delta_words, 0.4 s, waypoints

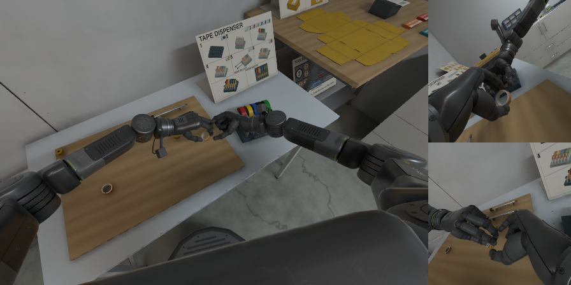R -3 562 417, -84 38 -38, -39 5 92, 29, tips 15 16 124, 15 77 125, 6 44 74, -10 40 66, -21 39 60. L -31 567 404, 51 85 16, -77 53 -36, 30, tips 16 -21 125, 24 -66 126, 6 -66 125, -10 -42 56, -22 -42 51. Base. Head -13 56. Camera 678, 0 84 55, 100 0 0

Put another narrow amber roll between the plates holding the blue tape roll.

R left 9 down 5 near 5 tipaway 0 close 1t500500500i500500500m500500500r499500500l500500500 L right 0 close 15t501482496i499509498m500507497r500500500l501500500 B500500500 E500500
